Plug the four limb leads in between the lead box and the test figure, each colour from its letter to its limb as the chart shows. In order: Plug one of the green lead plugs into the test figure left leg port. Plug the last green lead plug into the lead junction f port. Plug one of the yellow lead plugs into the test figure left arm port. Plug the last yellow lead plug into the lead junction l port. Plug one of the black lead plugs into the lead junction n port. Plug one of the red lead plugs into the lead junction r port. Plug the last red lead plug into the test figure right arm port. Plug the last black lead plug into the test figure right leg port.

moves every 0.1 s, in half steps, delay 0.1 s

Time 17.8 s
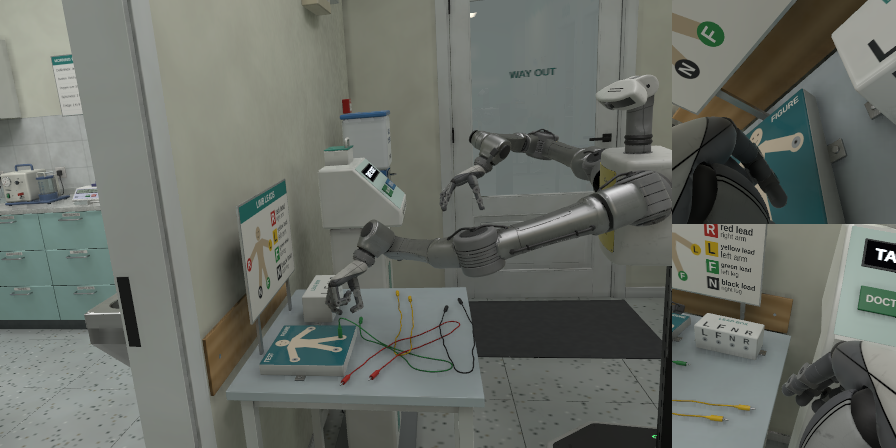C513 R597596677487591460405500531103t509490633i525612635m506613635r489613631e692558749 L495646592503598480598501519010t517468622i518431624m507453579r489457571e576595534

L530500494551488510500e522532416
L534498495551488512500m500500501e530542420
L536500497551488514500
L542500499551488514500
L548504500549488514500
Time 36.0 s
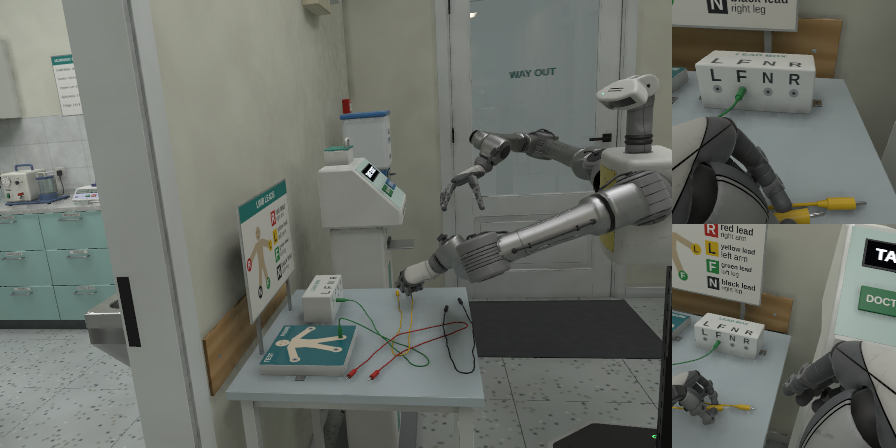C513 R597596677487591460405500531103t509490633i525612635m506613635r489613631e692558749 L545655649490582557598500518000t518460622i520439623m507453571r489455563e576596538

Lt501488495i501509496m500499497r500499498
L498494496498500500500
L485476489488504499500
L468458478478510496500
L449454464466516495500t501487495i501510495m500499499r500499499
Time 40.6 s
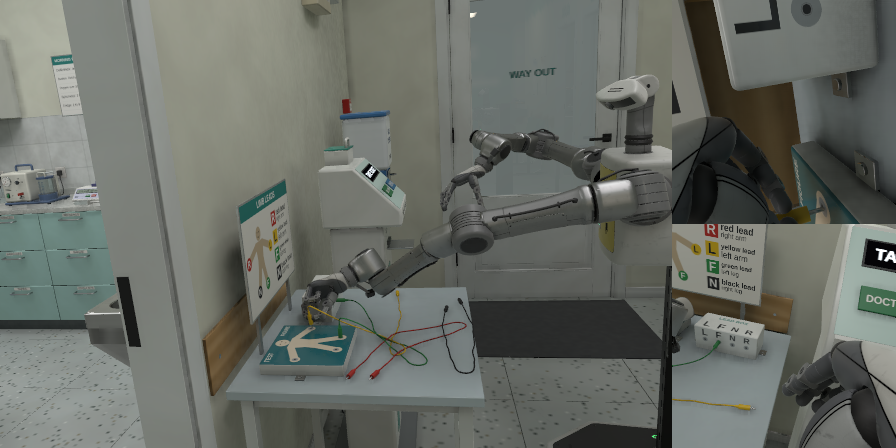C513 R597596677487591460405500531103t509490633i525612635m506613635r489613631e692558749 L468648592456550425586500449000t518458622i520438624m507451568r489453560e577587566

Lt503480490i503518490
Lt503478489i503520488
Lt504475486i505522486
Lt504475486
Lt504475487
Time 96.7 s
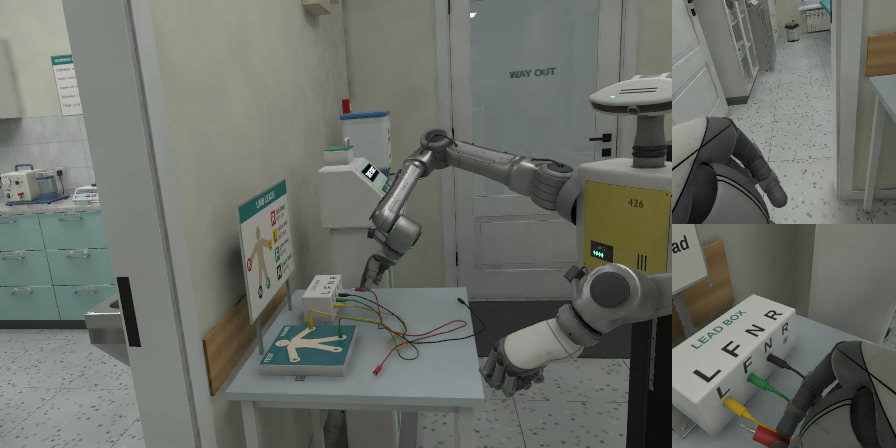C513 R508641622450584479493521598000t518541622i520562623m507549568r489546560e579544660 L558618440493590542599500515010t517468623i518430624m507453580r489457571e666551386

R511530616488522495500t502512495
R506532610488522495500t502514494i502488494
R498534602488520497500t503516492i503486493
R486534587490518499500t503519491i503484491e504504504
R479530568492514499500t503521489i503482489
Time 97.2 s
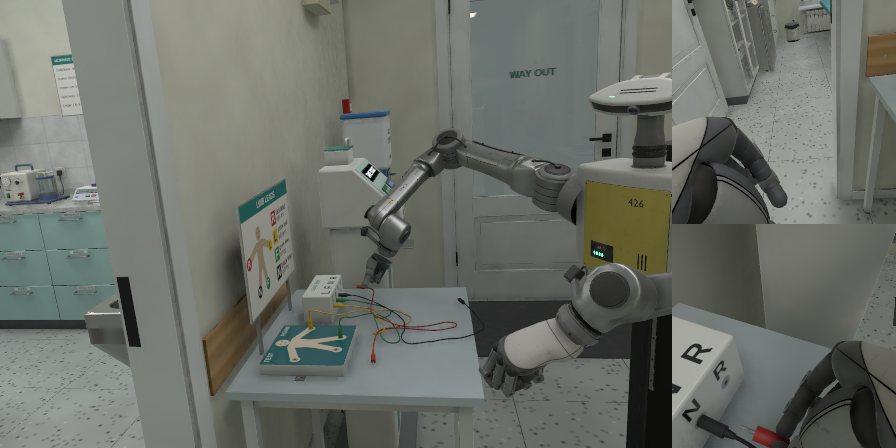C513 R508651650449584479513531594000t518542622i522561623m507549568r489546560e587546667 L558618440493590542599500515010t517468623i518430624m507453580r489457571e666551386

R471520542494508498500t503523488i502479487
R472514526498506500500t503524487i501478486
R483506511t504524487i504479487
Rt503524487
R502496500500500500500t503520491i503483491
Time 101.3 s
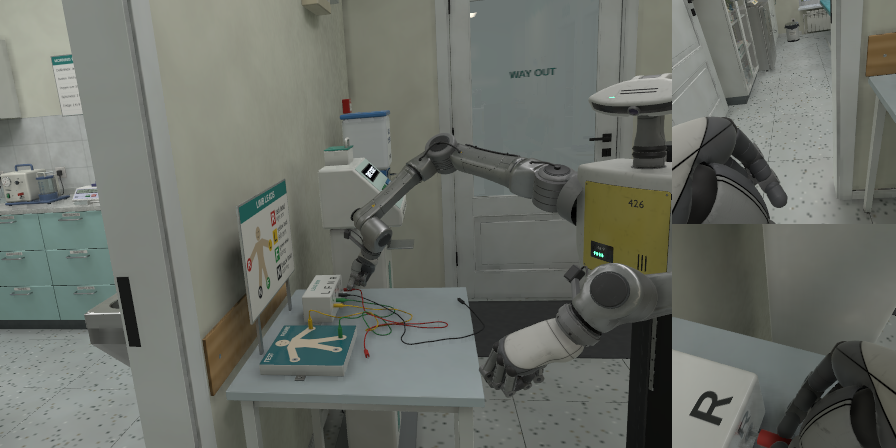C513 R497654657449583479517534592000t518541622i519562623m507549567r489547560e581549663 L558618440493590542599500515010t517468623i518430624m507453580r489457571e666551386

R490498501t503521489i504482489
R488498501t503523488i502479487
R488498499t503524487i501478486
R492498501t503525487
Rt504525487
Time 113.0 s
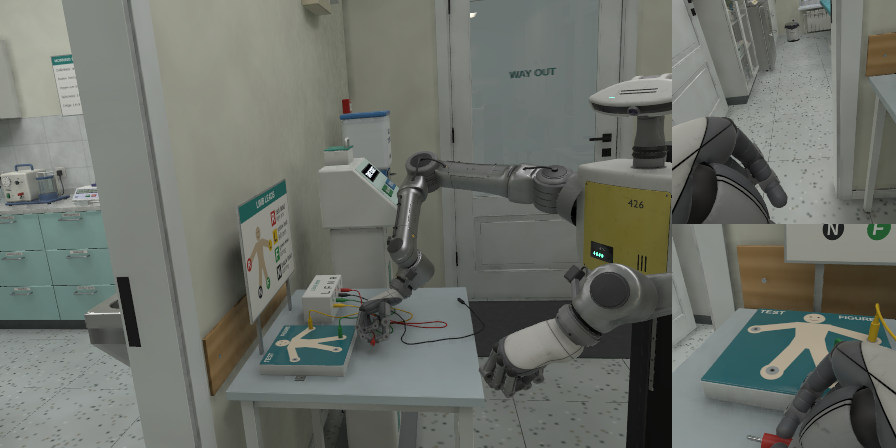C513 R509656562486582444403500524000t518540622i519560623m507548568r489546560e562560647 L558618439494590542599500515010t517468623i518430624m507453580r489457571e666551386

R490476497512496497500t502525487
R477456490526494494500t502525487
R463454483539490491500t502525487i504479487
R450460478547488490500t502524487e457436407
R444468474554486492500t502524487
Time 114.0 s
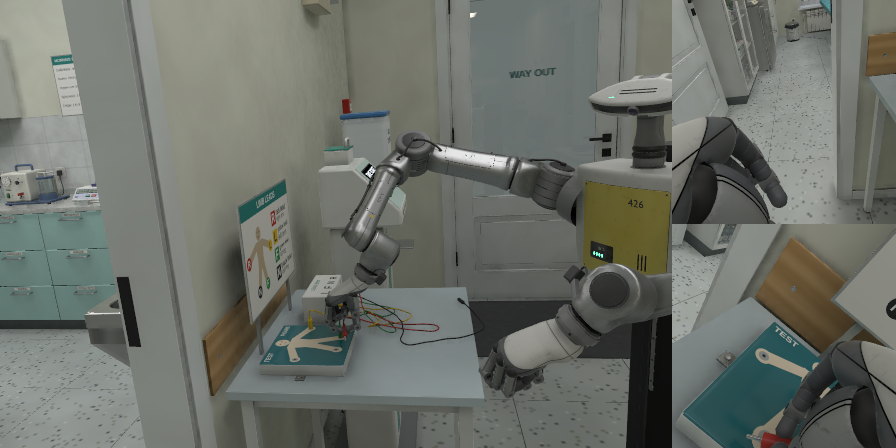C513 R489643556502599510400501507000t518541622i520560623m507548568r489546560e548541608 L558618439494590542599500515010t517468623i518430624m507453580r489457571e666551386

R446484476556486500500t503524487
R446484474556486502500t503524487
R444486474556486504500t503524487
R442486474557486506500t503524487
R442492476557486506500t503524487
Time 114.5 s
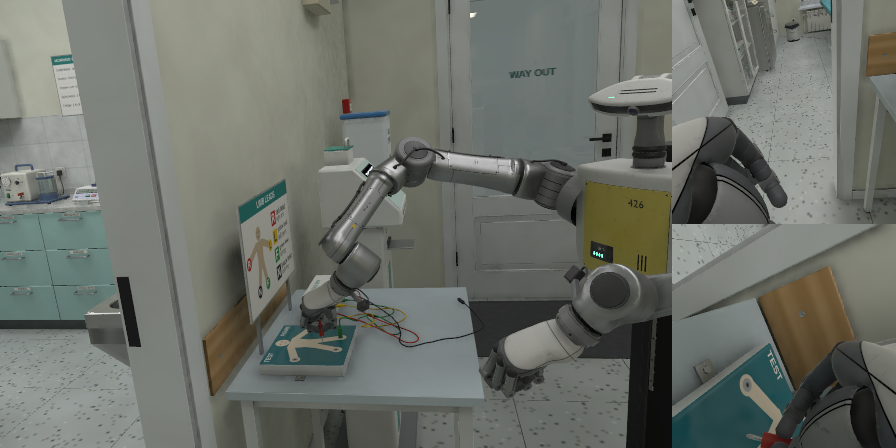C513 R474639551498582557400501495000t518541622i520560623m507548568r489546560e544547578 L558618439494590542599500515010t517468623i518430624m507453580r489457571e666551386

R442498478553486508500t503524487
R449516486545486509500t503525487
R459532493537488507500t503525487
R476544504527492506500t503525487e509590455
R489542509514496505500t503525487
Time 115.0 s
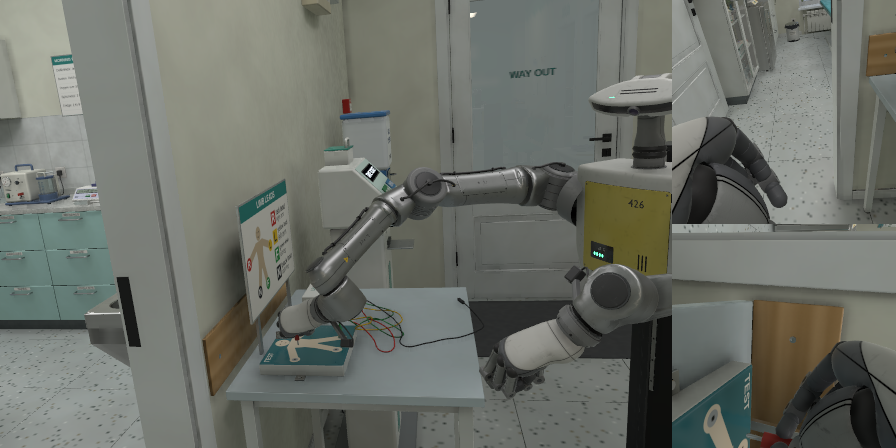C513 R460641548488554584401502485000t518541622i520560623m507548568r489546560e546566558 L558618439493590542599500515010t517468623i518430624m507453580r489457571e666551386

R497528510t503525487i504479488
Rt503525487
R502500504500498502500t503525487
R502498504t502525487
Rt502525486
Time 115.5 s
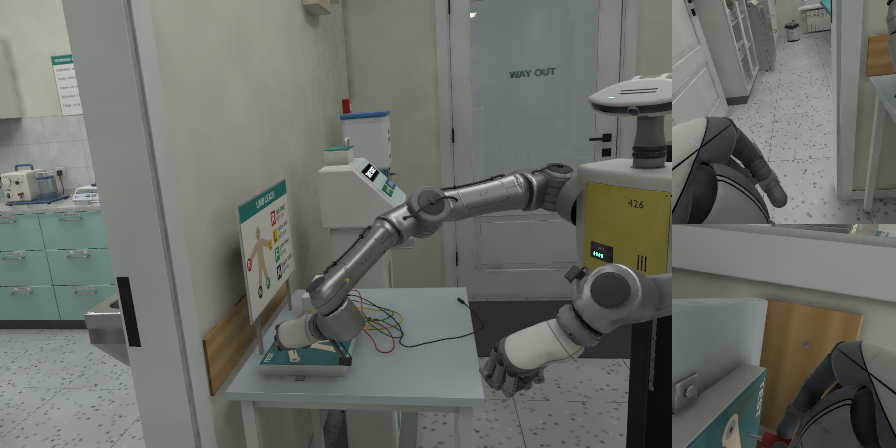C513 R459646549486550586401500484000t518541622i519560623m507548567r489546560e547570557 L559618439493590542599500515010t517468623i518430624m507453580r489457571e666551386

Rt502525486
Rt502525487
R504498504t502525487
R504498506t502525486
Rt502525486
Rt502525486
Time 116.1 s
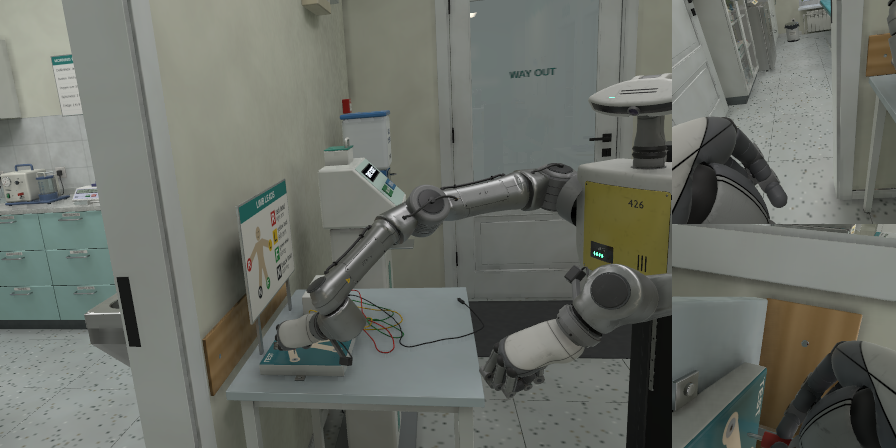C513 R459646549486550586401500484000t518541622i519560623m507548567r489546560e546570557 L558618439493590542599500515010t517468623i518430624m507453580r489457571e666551386

R502498502t502525486
Rt502525486
R502500502t502525486
R502506502t502525486
R502510500t502525486
R502510500t502525486
R502510502t502525486
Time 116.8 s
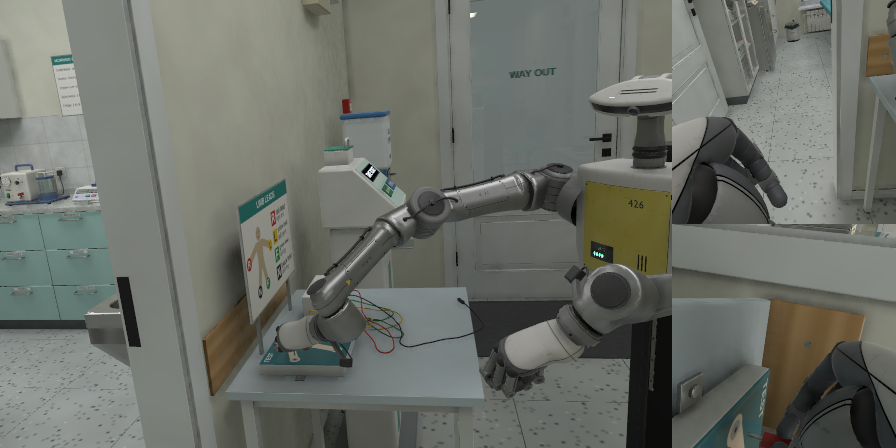C513 R459647548486550586401500484000t518541622i519560623m507548567r489546560e547572556 L558618439493590542599500515010t517468623i518430624m507453580r489457571e666551386

R502510504t502525486
R502508504t502525486
R502504502t502525486
R504504502t502525486
R504506502t502525486
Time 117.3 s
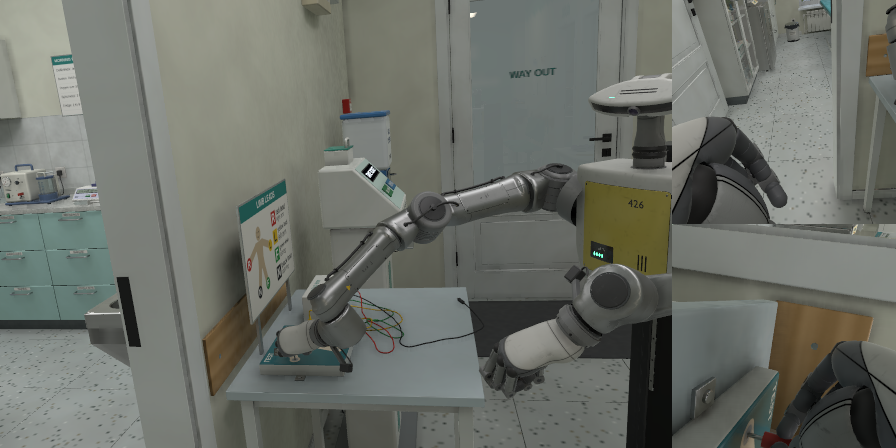C513 R459649549486550586401500484000t518541622i519560623m507548567r489546560e547574556 L558618439493590542599500515010t517468623i518430624m507453580r489457571e666551386

Rt502525486
Rt502525486
Rt502525486
Rt502525486
Rt502525486
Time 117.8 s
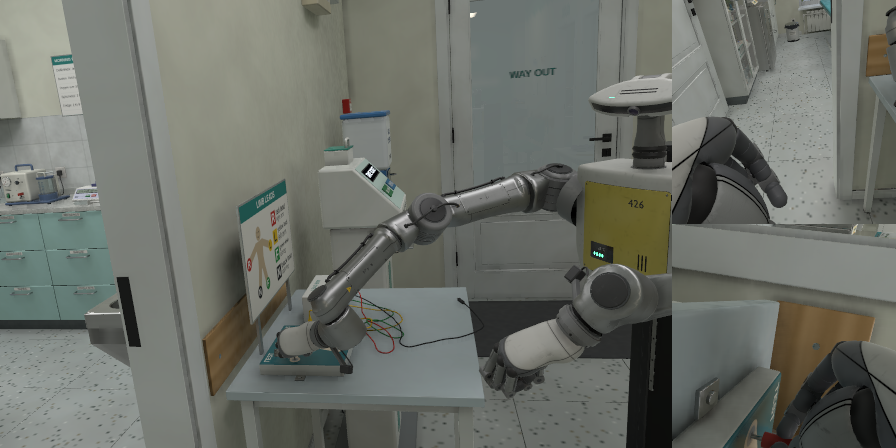C513 R459650549486550586401500484000t518541622i519561624m507548567r489546560e547575556 L558618439493590542599500515010t517468623i518430624m507453580r489457571e666551386

R504504502t502525486
R504506502t502525486
R504510502t502525486
R504512502t502525486
R504514502t502525486
R504514502t502525486
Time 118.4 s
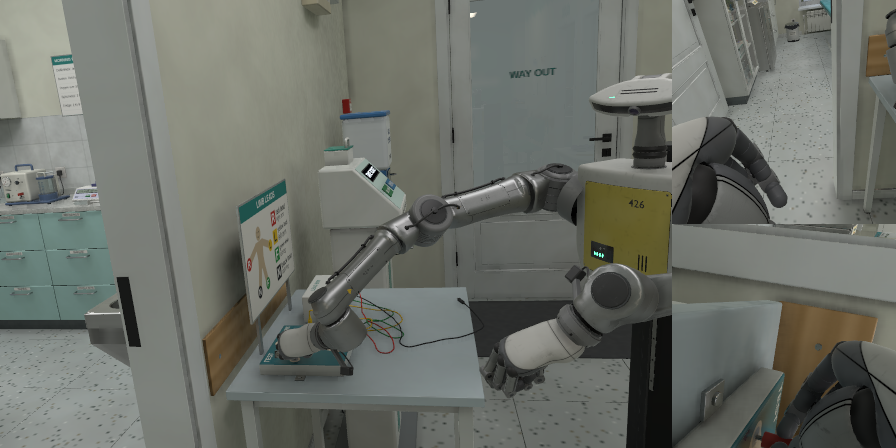C513 R459651549486550586401500484000t518541622i519561624m507548567r489546560e547576555 L559618439493590542599500515010t517468623i518430624m507453580r489457571e666551386

R504516502t502525486
R504516502t501525486
R502518502t501525486
R504518502t501525486
R504516502t501525486
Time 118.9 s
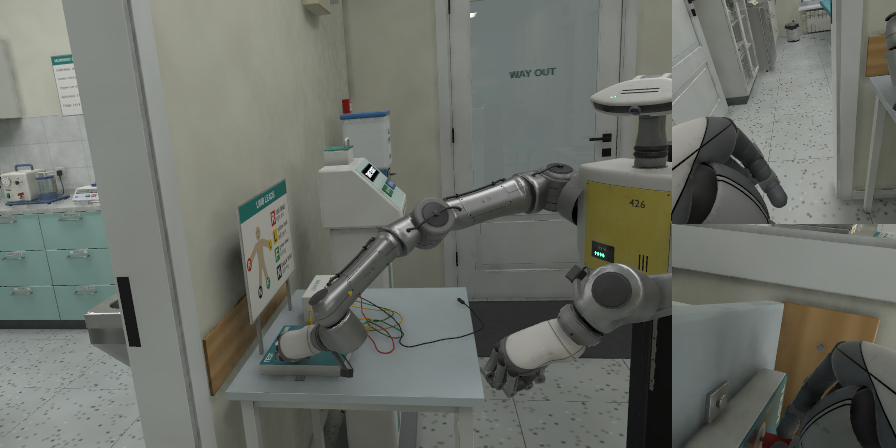C513 R459653549486550586401500484000t518541622i519561624m507548567r489546560e548578555 L559618439493590542599500515010t517468623i518430624m507453580r489457571e666551386

Rt501525486
Rt501525486
Rt501525486
R504508502t501516493i503487494
R502502502t500503499i500498499
R502498502t500499500i499500500
R502496502i499501500
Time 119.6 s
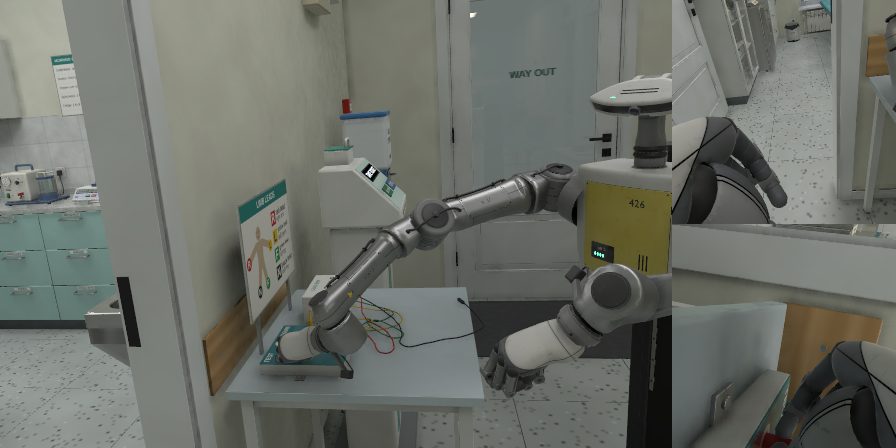C513 R459653548486550586401500484000t518540623i520561624m507548567r489546560e548578555 L558618439493590542599500515010t517468623i518430624m507453580r489457571e666551386

Rt500499500i500501500
Ri500502500
R506492496498502500500t499496500i499504500
R510484475494510498500t499492499i499507500m500499505r500498504
R521476462490518499500t499494500m500498508r500499506
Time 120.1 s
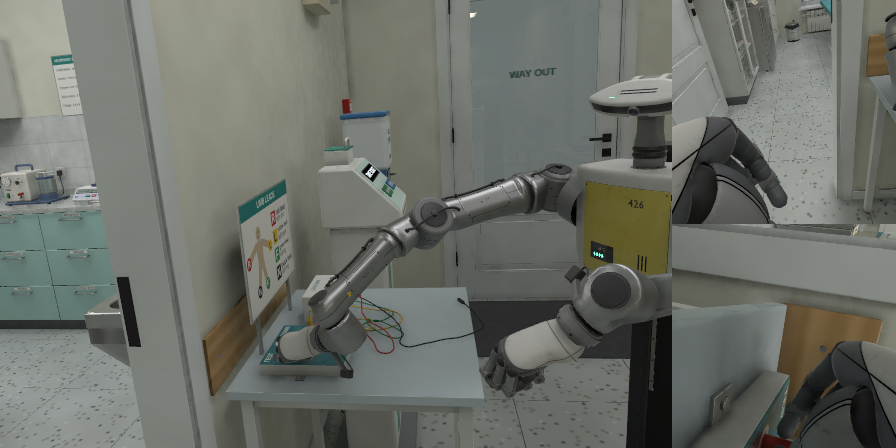C513 R459652547487551585401500485003t517537623i519564624m507548568r489546560e548578553 L558618439493590542599500515010t517468623i518430624m507453580r489457571e666551386

R540476473484530499500m500499509r500500507
R554478496478540500500m500500507r500499506
R563482517476546502500m500500505r500499505
R569486533474550504500
R569490543474550504500
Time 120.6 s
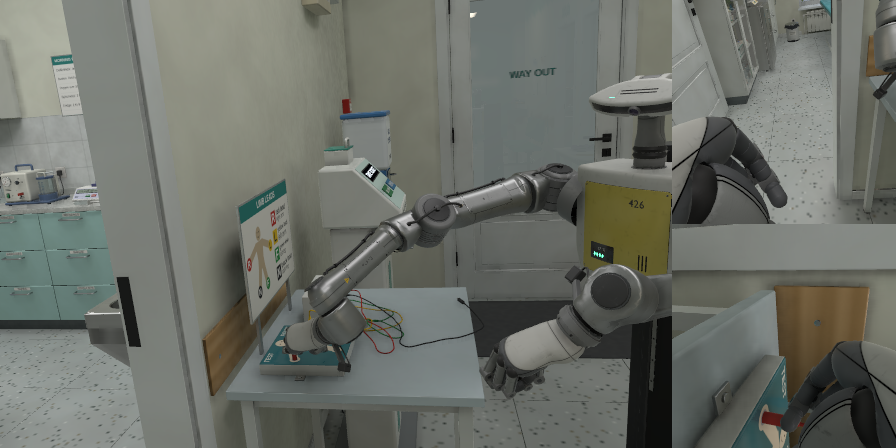C513 R472648543512565575401499516010t517532623i518569624m507547579r489544570e547571556 L558618439493590542599500515010t517468623i518430624m507453580r489457571e666551386

R572492549474550506500
R572494553477552508500r500499501
R572492553477552512500
R572494557477552514500
R572496557479550514500
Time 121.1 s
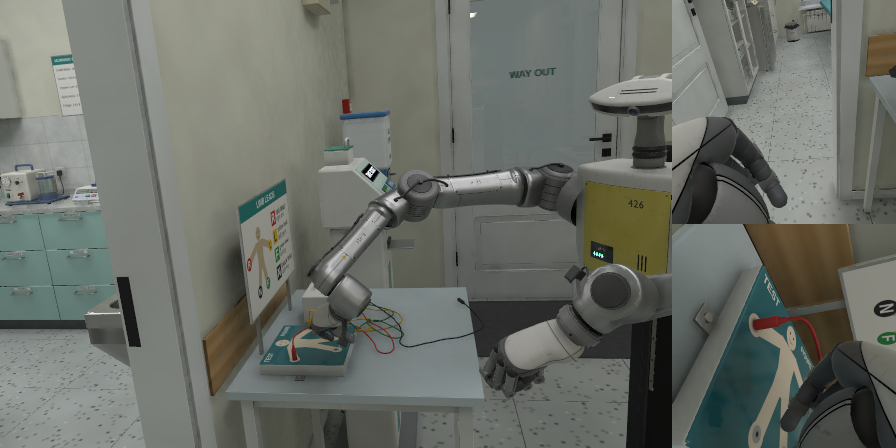C513 R491647554532582548418499557010t517532623i518570624m507546580r489543571e542559577 L558618439493590542599500515010t517468623i518430624m507453580r489457571e666551386

R572498557481550515500
R570498555483552517500
R570496555483552517500
R572496555485550519500
R572498553488550521500
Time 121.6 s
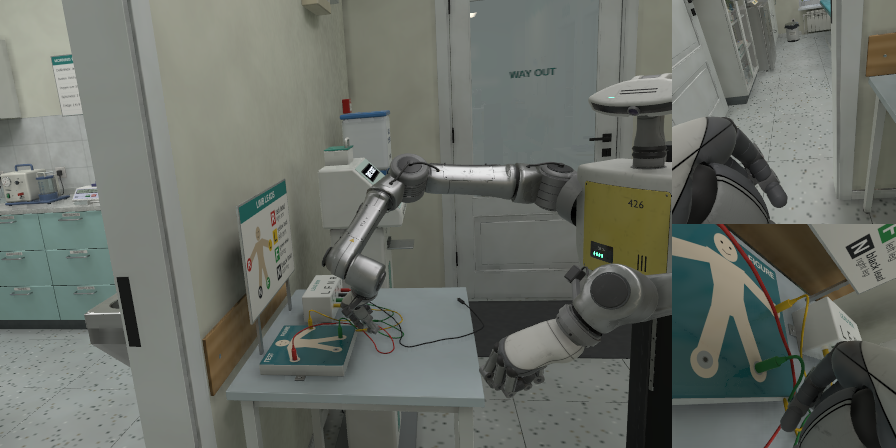C513 R509647566532593518451500587010t517532623i518570624m507546580r489543572e543553601 L558618439493590542599500515010t517468623i518430624m507453580r489457571e666551386

R572498553492550523500
R572498553494550523500
R574498553496550522500
R574500553498552524500
R574500551500550524500
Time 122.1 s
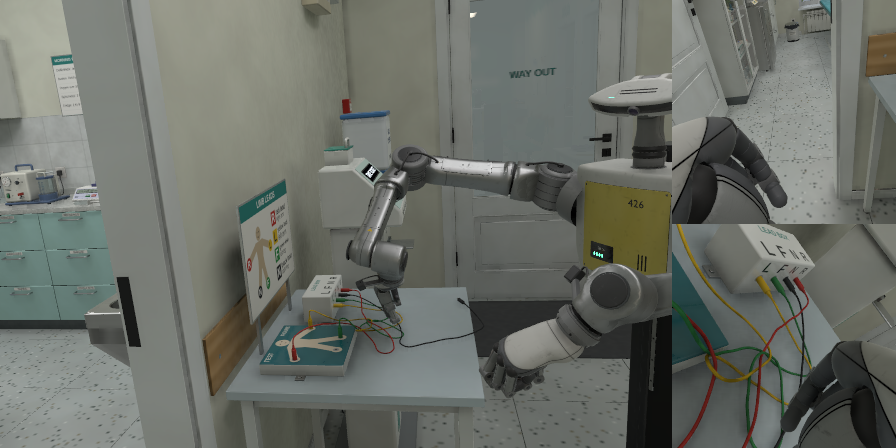C513 R527647578514599501492500600010t517532623i518570624m507546580r489543572e549550620 L558618439494590542599500515010t517468623i518430624m507453580r489457571e666551386

R574500551502550524500e520492547
R576498551504550524500
R578498550508550523500
R578500550510550523500
R578500552512550523500
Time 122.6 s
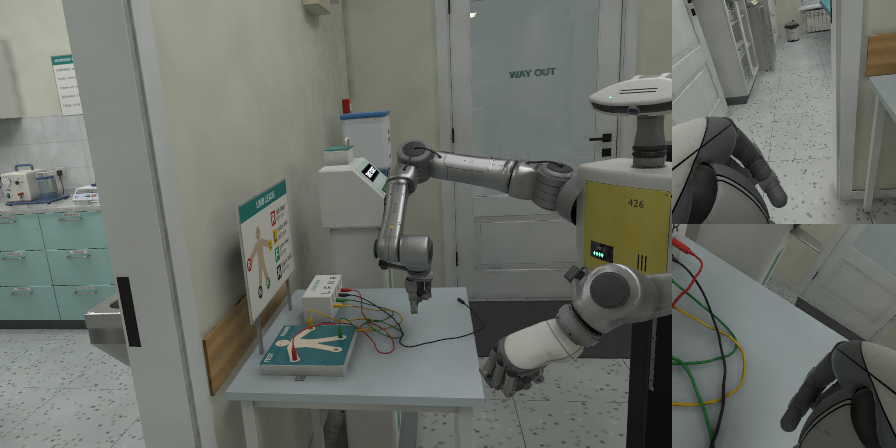C513 R545647591491600503536500593010t517532623i518570624m507546580r489543572e554549632 L558618439494590542599500515010t517468623i518430624m507453580r489457571e666551386

R580500554514550521500
R582500556515550519500
R584502556517550519500e514510527
R585504558519550517500e514510525
R583506558521550514500e514514527
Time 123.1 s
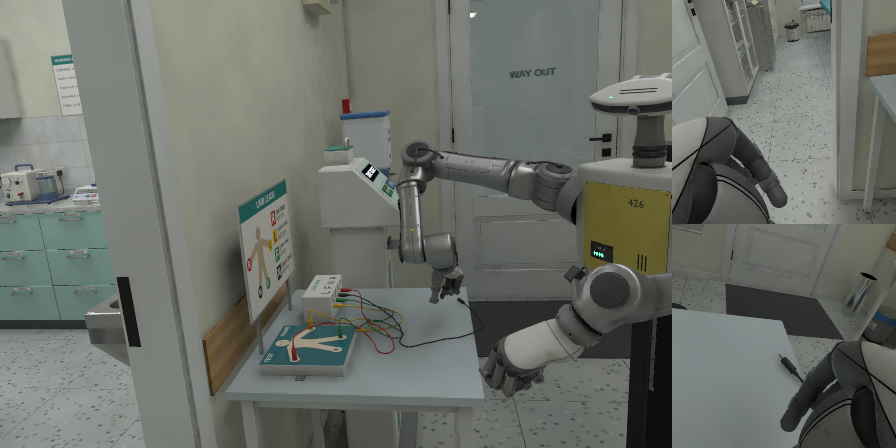C513 R565647605477594524572501569010t517532623i518570624m507546580r489543572e559551640 L558618439494590542599500515010t517468623i518430624m507453580r489457571e666551386

R581508560521550512500e516516527
R577514560523548512500
R566520557521542508500
R552526550516536505500
R531532542512526503500
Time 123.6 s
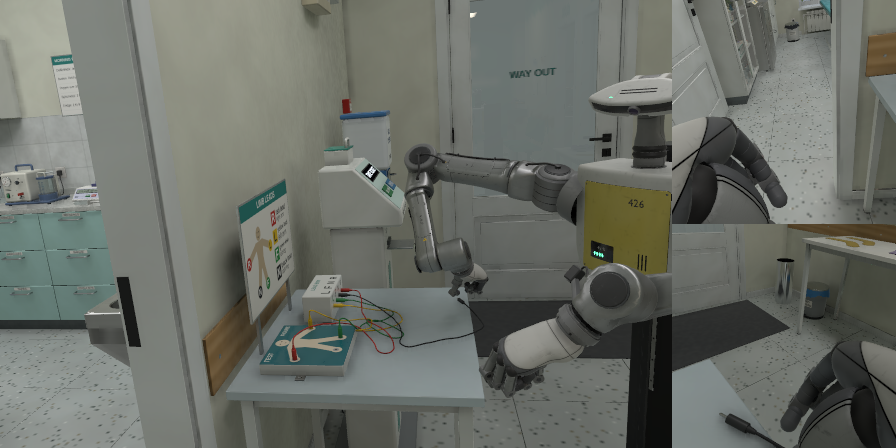C513 R584650621482585549594500535010t517532623i518570624m507546580r489543572e563556648 L558618439493590542599500515010t517468623i518430624m507453580r489457571e666551386

R518530533510518503500
R507516518
R502504504
hold
hold
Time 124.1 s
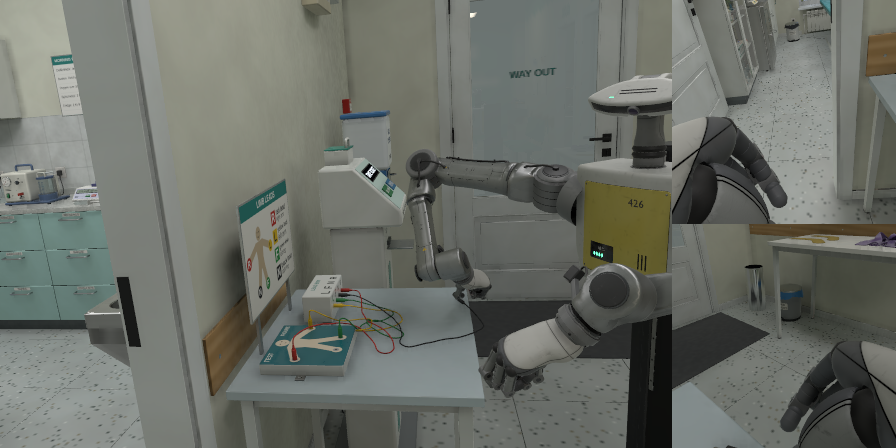C513 R587655627486582556597500524010t517532623i518570624m507546580r489543572e564558649 L558618439494590542599500515010t517468623i518430624m507453580r489457571e666551386

hold
hold
R502498498
R502498496
hold
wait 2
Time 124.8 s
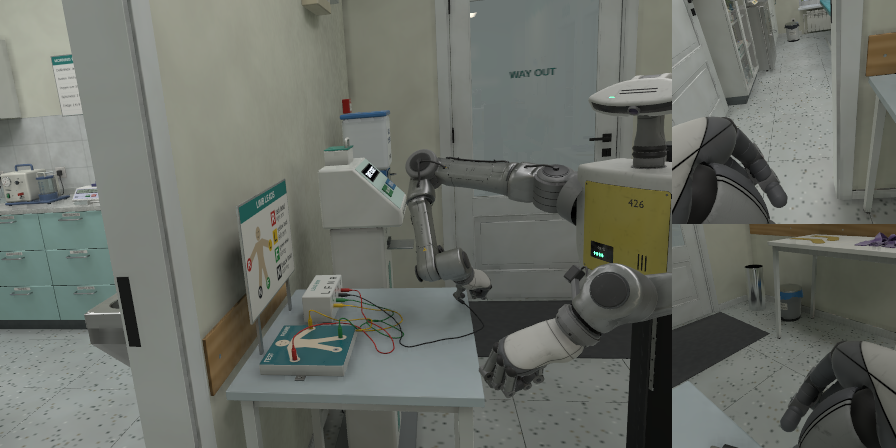C513 R587655626486582556597500524010t517532623i518570624m507546580r489543572e563559649 L558618439494590542599500515010t517468623i518430624m507453580r489457571e666551386

R497504516
R492508533
R493514541
R493520539498498500500
R494524529
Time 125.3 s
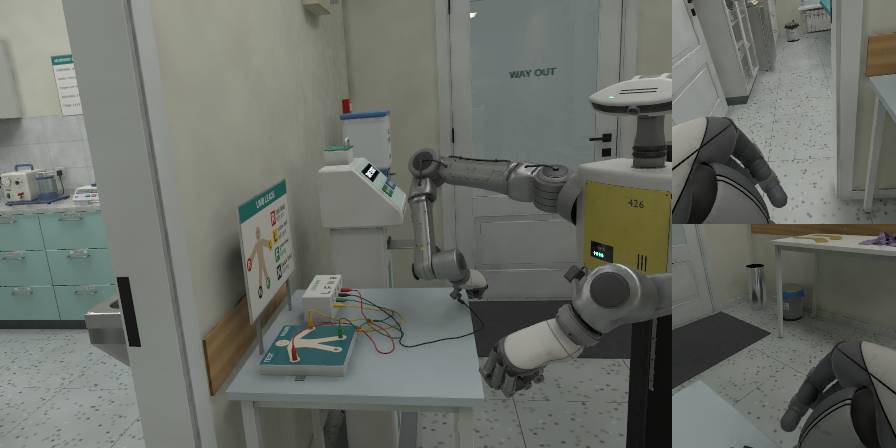C513 R585658633486582555597500525010t517532623i518570624m507546580r489543572e567558653 L558618440493590542599500515010t517468623i518430624m507453580r489457571e666551386

R495526518
R499524510
R500518506t500502500i500498500e489510487
R502510502t501506500i501495500
R502504500500500500500i501495500
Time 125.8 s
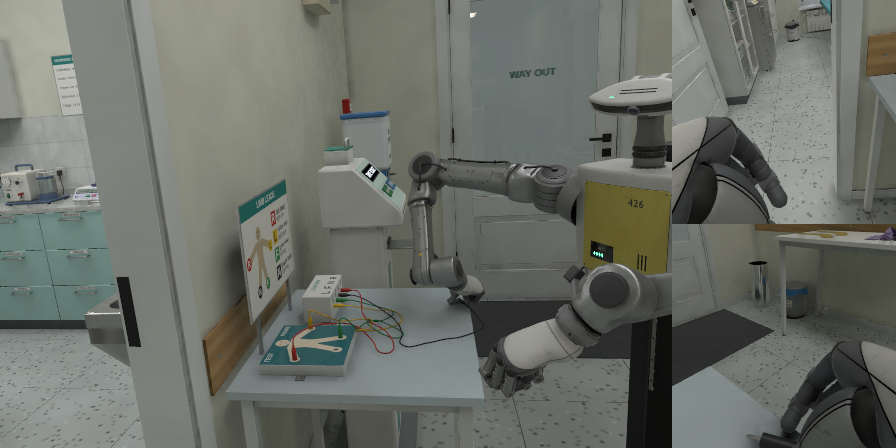C513 R584664636486582555597500525007t517534623i518568624m507546580r489543572e566560652 L558618440494590542599500515010t517468623i518430624m507453580r489457571e666551386

R502502500t501505500i501494500
Rt501505500i500495500
R502502500t501505500i500495500
Rt500504499i500496498
Rt501512495i502487493m500501498r500501497
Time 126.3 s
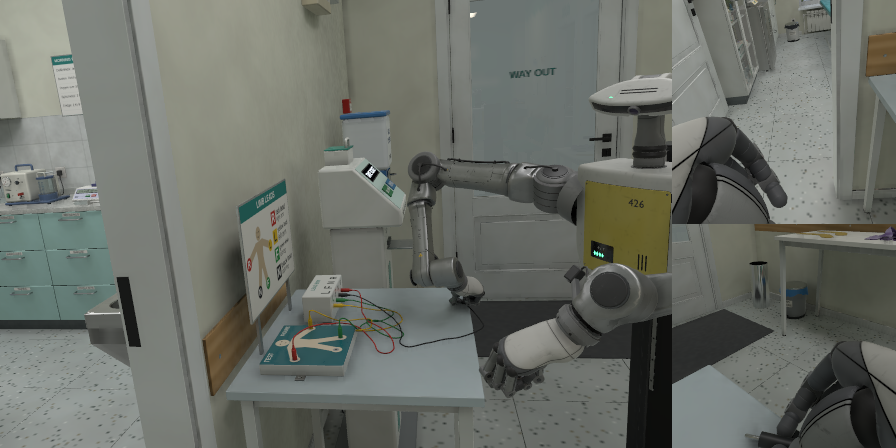C513 R584664636486582555597500525000t518539623i519562624m507546580r489543572e566561652 L558618439493590542599500515010t517468623i518430624m507453580r489457571e666551386

Rt502521490i504479487m500500496r500500497
R502498502t502524489i505478486r500500497
R502490502t503523489i505478486m500500497r500500497
R502478500t502522490i504480488m500500497r500500497
R502470500t501516493i503485492m500500497r500500497
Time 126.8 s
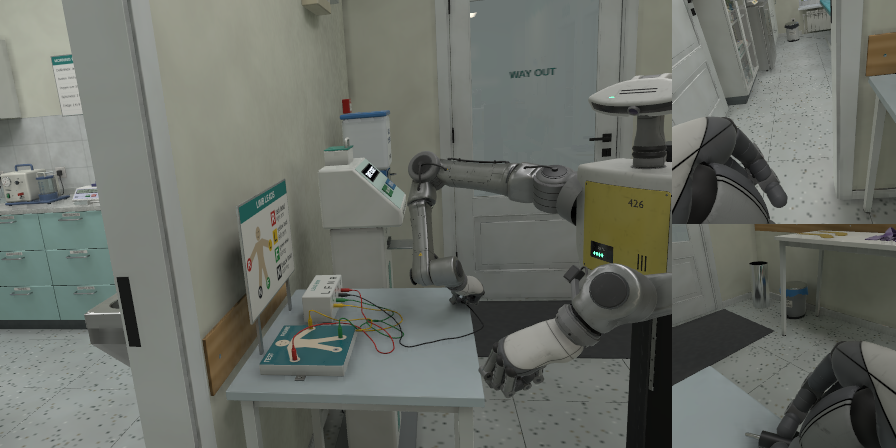C513 R584662636486582555597500525000t518540622i519561623m507547575r489544567e567559653 L558618440494590542599500515010t517468623i518430624m507453580r489457571e666551386

R502464500t501510496i502491496m500500497r500501497
R502464500t501510496m500500497r500501497
R500476500t500511496m500500497r500501497
Rt500511496i501490495m500500497r500501497
Rt500511496m500501497
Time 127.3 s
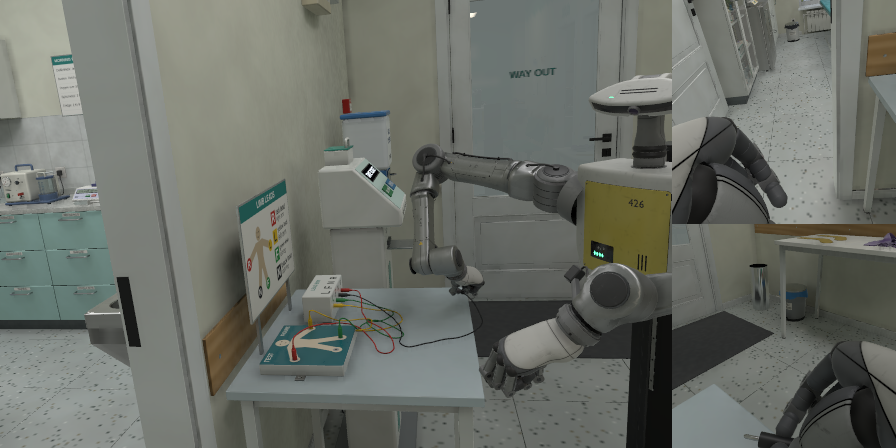C513 R584655636486582555597500525000t518540622i520561623m507547570r489545562e570555655 L558618439493590542599500515010t517468623i518430624m507453580r489457571e666551386

Rt500511496r500501498
Rt501511496m500502499r500502499
R502496498500498500500t501511496
R491482491494488498500t501511496
R479466482486476495500t501511496
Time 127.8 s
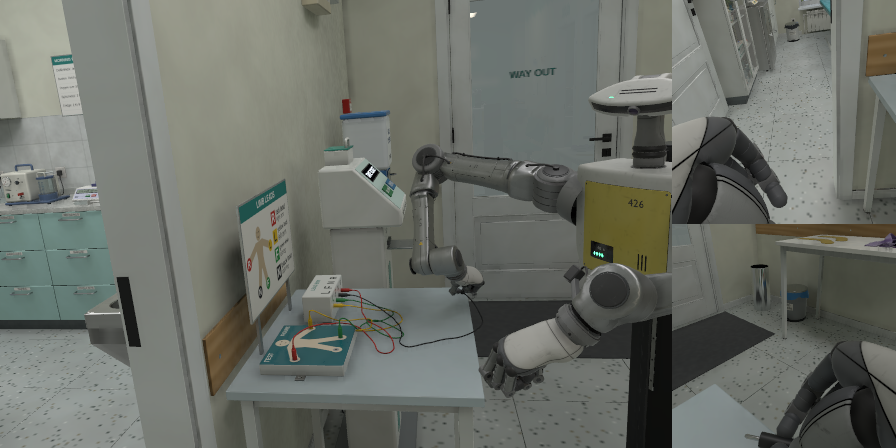C513 R583654635485583553596500528000t518540622i519561623m507549568r489547560e570555655 L558618440494590542599500515010t517468623i518430624m507453580r489457571e666551386

R464464471479464492500t501511496
R455470463477458490500t500512495i502489494
R445476456477454488500t500511496i502490495
R442482454477452484500t500511496e486480479
R440484452479452482500t500511496
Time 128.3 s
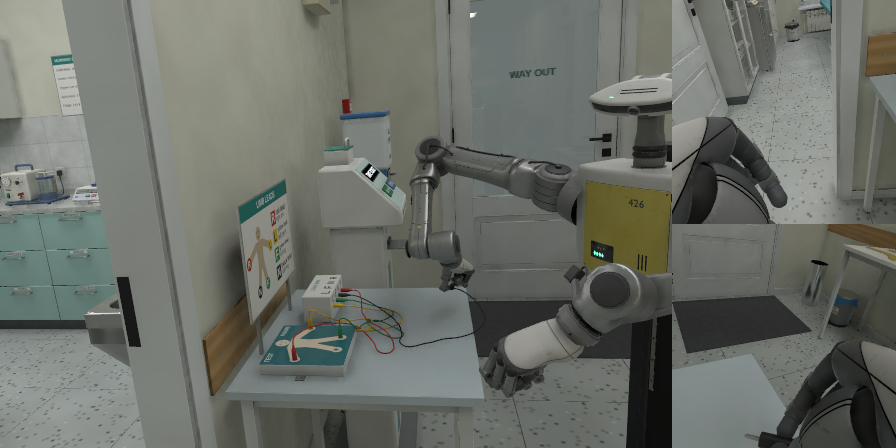C513 R570648625479594528579499562000t518540622i519561623m507549568r489547560e571548655 L558618439494590542599500515010t517468623i518430624m507453580r489457571e666551386

R440486452481452481500t500511496
R440486452480452479500t501511496
R440488454482452477500t500513495i502488494
R438488452484452477500t500512495i502489494
R440490454488452475500t500512495
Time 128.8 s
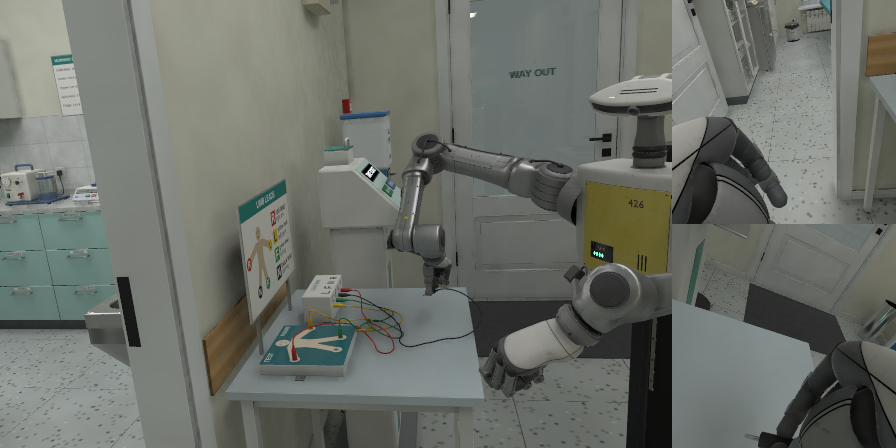C513 R555645611492600505545499589000t518540622i519561623m507549568r489547560e566546649 L558618440493590542599500515010t517468623i518430624m507453580r489457571e666551386

R440490452490450475500t501515494i503487493
R440490452492452475500t501517493i503484492e466494452
R440490454494452472500t501519491i503482490e464494447
R442490454496452472500t502521490i502480488
R440490452500452472500t502524488i502479486
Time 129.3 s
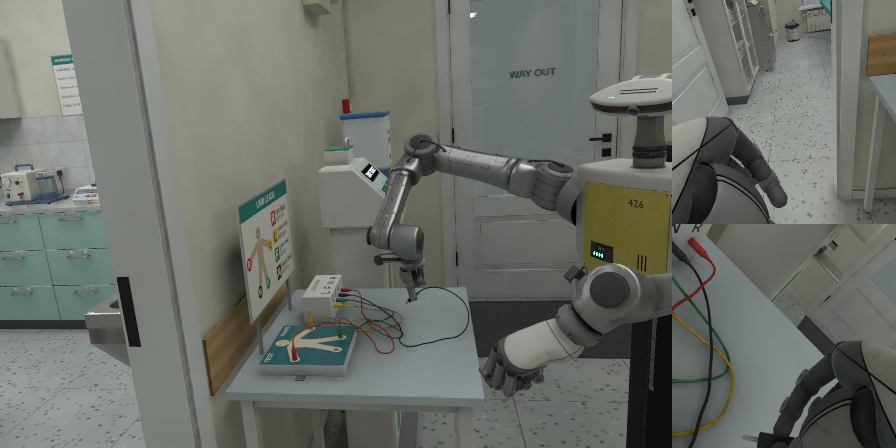C513 R539643599518598500503499600000t518540622i520560623m507549568r489547560e558545637 L558618439493590542599500515010t517468623i518430624m507453580r489457571e666551386

R440492450502452474500t502524488
R440490450504452474500t502524488
R440490450506452473500t502524488
R440490448510450475500t502524488
R440492446512450477500t502524488i504479487
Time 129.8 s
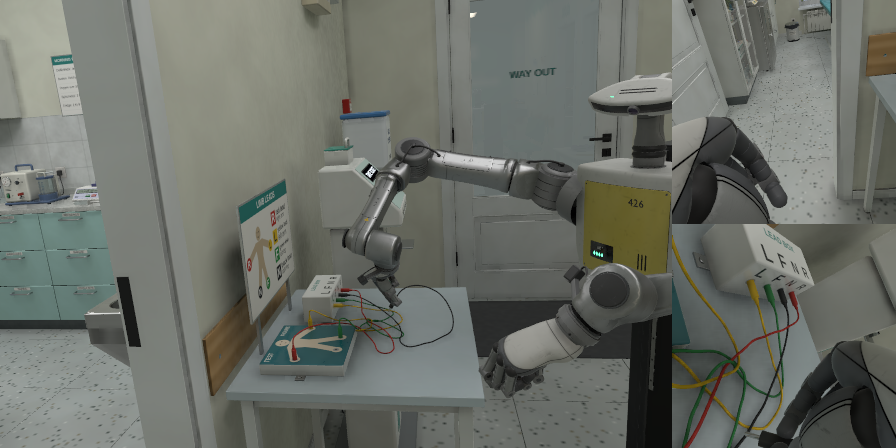C513 R524640586540590518460500592000t518540622i519560623m507549568r489547560e549547618 L558618439494590542599500515010t517468623i518430624m507453580r489457571e666551386

R438492444514452477500t502524488
R436492445516452479500t502524488
R436492443519452481500t502524488e484510395
R435492441521450482500t502524488
R433494441521450484500t502524488
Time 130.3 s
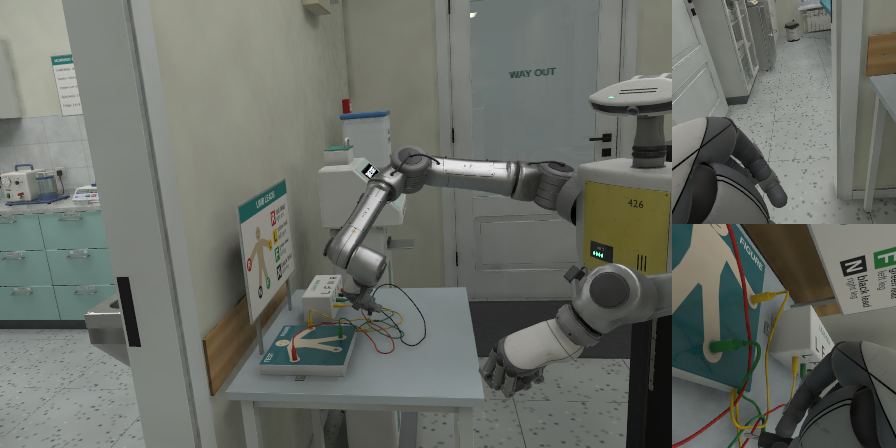C513 R507637572543576549425500566000t518540622i520560623m507549568r489547560e543550592 L558618439494590542599500515010t517468623i518430624m507453580r489457571e666551386

R434498443523450486500t502524488
R434502445525452488500t502524488
R440510448523454490500t502524488
R449520460522458494500t502524488
R460530473518464497500t502524488
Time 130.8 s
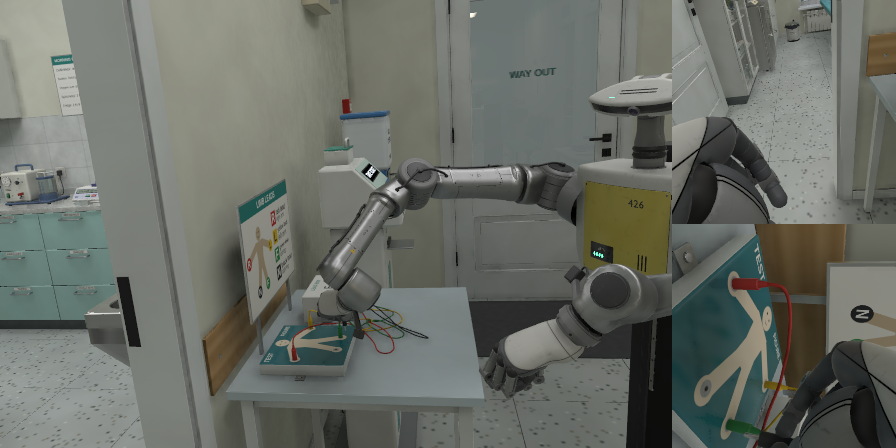C513 R489638559526558577405501531000t518540622i520560623m507549568r489547560e544557569 L558618439493590542599500515010t517468623i518430624m507453580r489457571e666551386

R475538488512474499500t502524488
R488538499508482499500t502524488
R498526504t502524488
Rt502522489i503481489
Rt501517493i501486493m500500499r500500499
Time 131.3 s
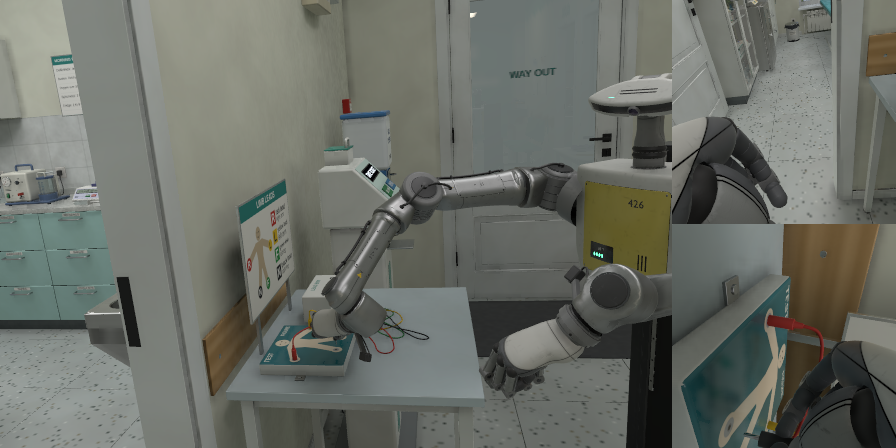C513 R485645558516552584402501519000t518540622i520560623m507549568r489547560e544563565 L558618439493590542599500515010t517468623i518430624m507453580r489457571e666551386

Rt501511495i501492496
Rt501511495
Rt501511495i502491496
R500498504t501511496r500500501
R500498506t500511495
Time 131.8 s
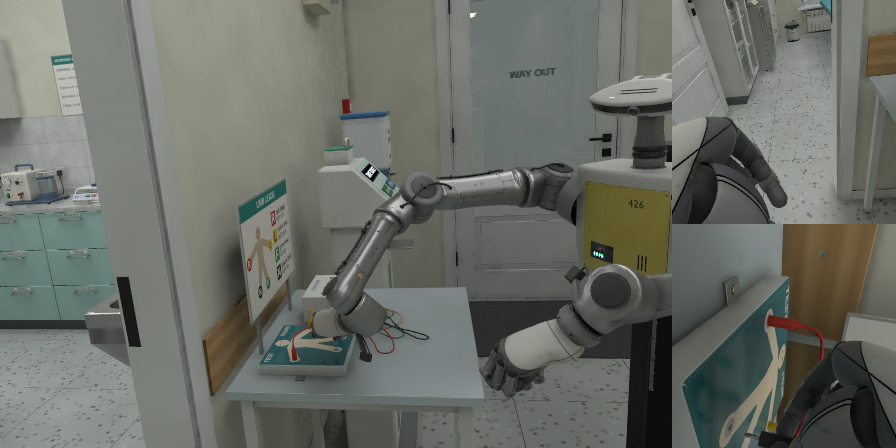C513 R485645558516552584402500518000t518540622i519562624m507549567r489547559e544563565 L558618439493590542599500515010t517468623i518430624m507453580r489457571e666551386

Rt500511496
Rt500511495m500500501
Rt500511496
Rt500511495
R500502502t500511496
R500506502t500511495
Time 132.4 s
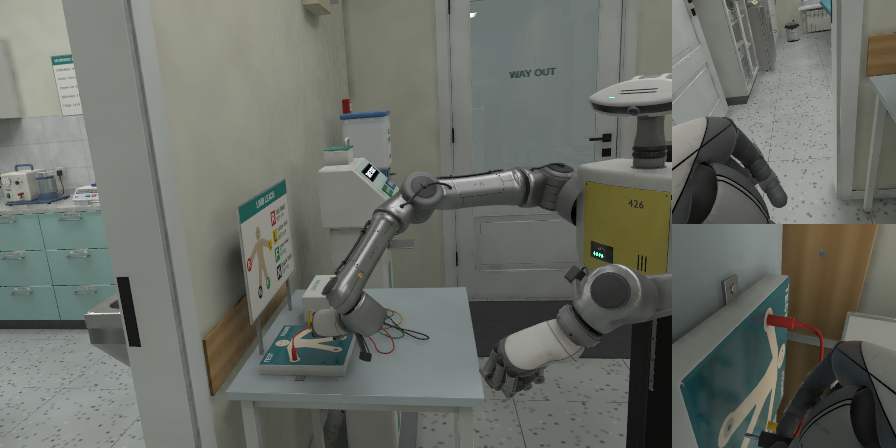C513 R485645558516552584402500518000t518540622i519562624m507549568r489547560e544563565 L558618439493590542599500515010t517468623i518430624m507453580r489457571e666551386

R500510502t500511496
R500510502t500511495
R500510502t500511496
R502510502t500511496
R502510502t500511496
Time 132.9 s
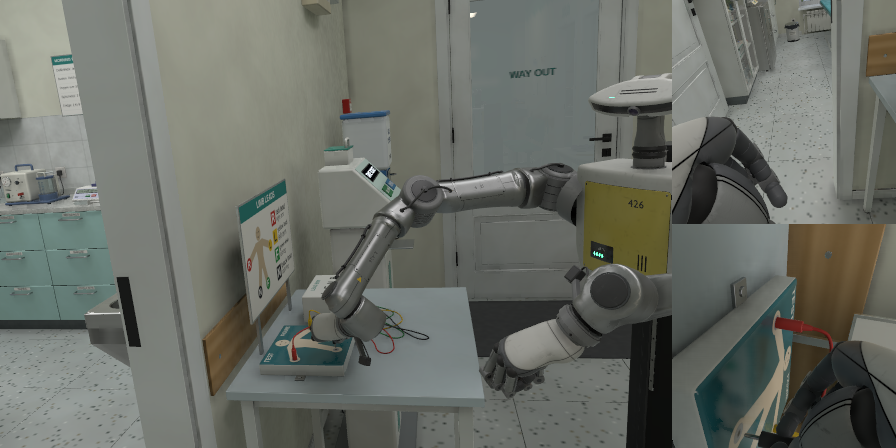C513 R485648558516552584402500519000t518540622i519562624m507549568r489547560e544566564 L558618439493590542599500515010t517468623i518430624m507453580r489457571e666551386

R502508502t500511495
R502506502t500511495
Rt500511495
R502502504t500511496
Rt501513494i502487493
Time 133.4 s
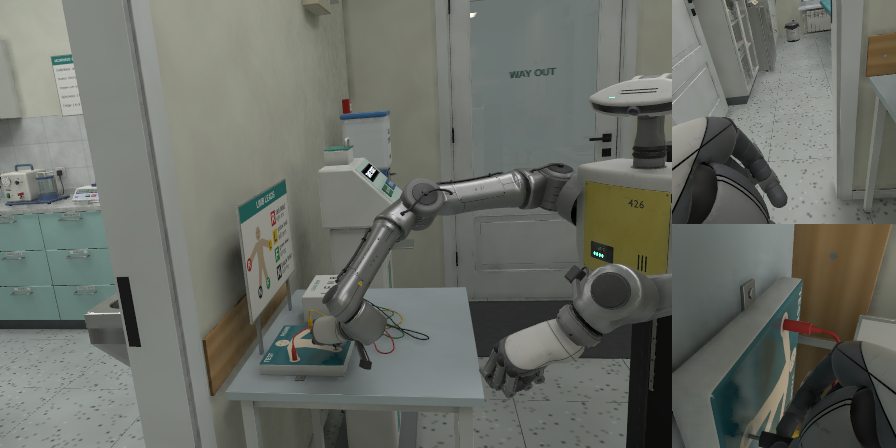C513 R485650558516552584402500518000t518540622i519562624m507549568r489547560e544567564 L559618439493590542599500515010t517468623i518430624m507453580r489457571e666551386

Rt501515493i503485492
Rt501518492i503483490
Rt502521490i503480488
R504504502t502523488i500478486
R504506502t502523488
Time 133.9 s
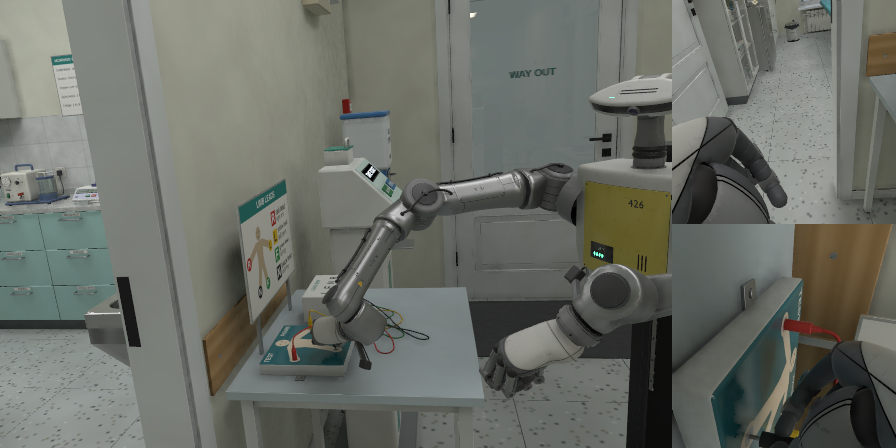C513 R485650558516552584402500518000t518540622i519561623m507549568r489547560e544567564 L558618439493590542599500515010t517468623i518430624m507453580r489457571e666551386

R504510502t502524488i504479487
R502512504t502523488
R502512504t502523488
R502512502t502524488
R502514502t502524488
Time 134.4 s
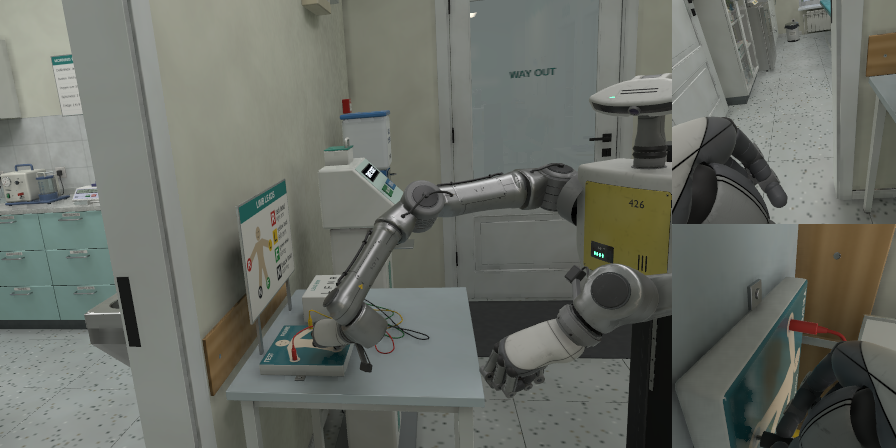C513 R485651558516552584402500519000t518541622i520561623m507549568r489547560e545569563 L559618439493590542599500515010t517468623i518430624m507453580r489457571e666551386

R502516504t502524488
R504516504t502524488
R502516504t502524488
Rt502524488
R504508502t502524488
